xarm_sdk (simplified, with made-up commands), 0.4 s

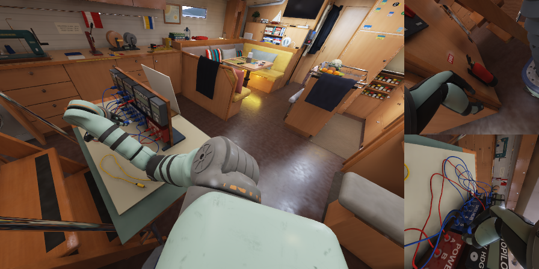R 520 -453 1016, -36 -57 -74, 85 -53 -1, 3, tips 14 29 104, 13 52 106, 6 38 52. L 131 339 537, 0 0 -100, -99 17 0, 13, tips 13 -21 105, 13 -57 105, 5 -37 62. Base. Head -72 40. Camera 63 -80 1415, 17 -73 -66, -95 -30 8
right.set_servo_cartesian([519.9, -453.3, 1016.5, -179.4, 42.5, 58.1])
right.set_gripper_position(35)
right.move_thumb(14.1, 28.7, 104.0)
right.move_index(13.4, 51.6, 105.8)
right.move_middle(5.6, 37.6, 52.2)
left.set_servo_cartesian([130.7, 338.8, 537.5, -180.0, -0.2, -99.9])
left.set_gripper_position(135)
left.move_thumb(13.0, -21.5, 104.9)
left.move_index(12.7, -57.1, 105.4)
left.move_middle(4.8, -36.7, 62.3)
base.move(0.0, 0.0, 0.0)
head.move(-72.4, 40.3)

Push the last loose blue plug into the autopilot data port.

right.set_servo_cartesian([566.6, -504.0, 1021.7, -179.8, 41.5, 62.3])
right.set_gripper_position(0)
right.move_thumb(15.3, 44.4, 98.1)
right.move_index(16.0, 35.0, 99.7)
right.move_middle(5.5, 37.3, 52.9)
left.set_servo_cartesian([130.6, 338.6, 537.7, -179.9, -0.1, -99.9])
left.move_thumb(12.6, -21.3, 104.9)
left.move_index(12.6, -56.8, 105.4)
left.move_middle(4.7, -36.8, 62.5)
base.move(0.0, -0.1, 0.0)
